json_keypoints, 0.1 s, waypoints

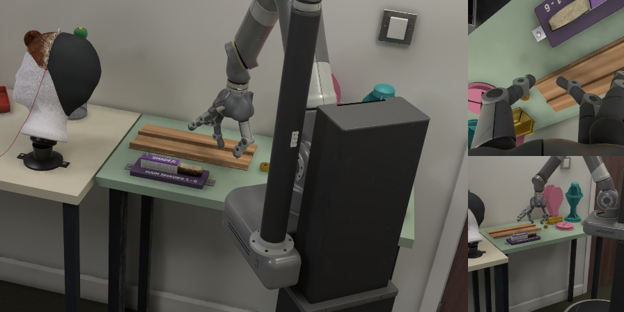R 523 -11 86, 4 1 -100, 92 38 4, 40, tips 0 -33 176, 30 124 157, 0 31 178, -30 125 157. Base. Camera -1078 772 1059, 78 -39 -49, -40 -91 9
{"arm": {"points": [518.0, -12.6, 206.0, 494.7, -22.6, 84.9, 550.4, 0.5, 87.3], "thumb": [0.0, -32.8, 175.8], "index": [30.3, 124.1, 157.5], "middle": [0.0, 30.9, 178.0], "ring": [-30.3, 124.5, 156.8]}, "base": [0.0, 0.0, 0.000]}

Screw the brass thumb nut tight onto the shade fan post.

{"arm": {"points": [506.4, -96.0, 202.6, 487.6, -118.0, 82.3, 526.9, -72.2, 82.9], "thumb": [0.0, -32.5, 175.7], "index": [30.3, 123.9, 157.7], "middle": [0.0, 30.2, 178.0], "ring": [-30.3, 123.6, 157.6]}}
